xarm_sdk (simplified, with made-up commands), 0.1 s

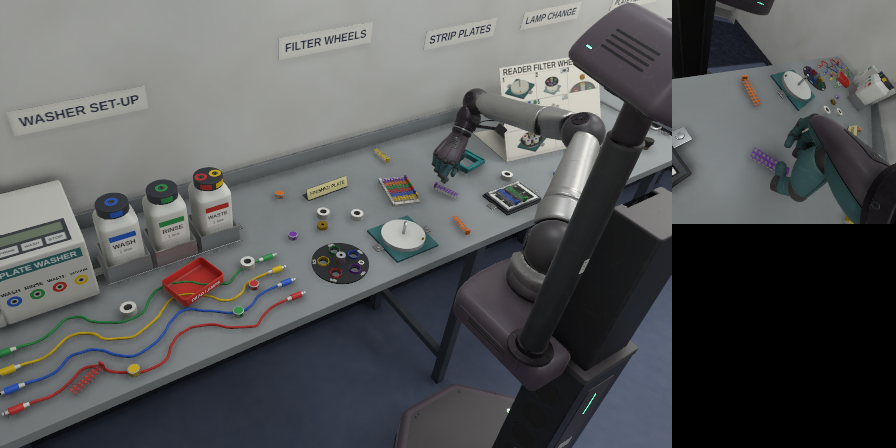R 537 -166 51, 0 0 -100, -36 93 0, 13, tips 18 27 107, 17 67 108, 7 43 74, -10 41 66, -22 39 60. Base. Camera -414 889 1007, 63 -44 -64, -53 -85 6
arm.set_servo_cartesian([537.0, -165.8, 51.0, 179.9, 0.0, -158.7])
arm.set_gripper_position(113)
arm.move_thumb(17.6, 27.3, 106.7)
arm.move_index(17.4, 66.6, 107.6)
arm.move_middle(6.5, 43.4, 74.1)
arm.move_ring(-10.0, 40.7, 65.6)
arm.move_little(-21.6, 39.1, 59.6)
base.move(0.0, 0.0, 0.0)

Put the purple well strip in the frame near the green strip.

arm.set_servo_cartesian([537.3, -167.2, 42.3, 179.9, 0.0, -158.8])
arm.set_gripper_position(116)
arm.move_thumb(17.6, 26.6, 106.5)
arm.move_index(17.4, 66.5, 107.6)
arm.move_middle(6.5, 43.5, 74.2)
arm.move_ring(-10.0, 40.7, 65.4)
arm.move_little(-21.4, 39.1, 59.7)
base.move(0.0, 0.1, 0.0)
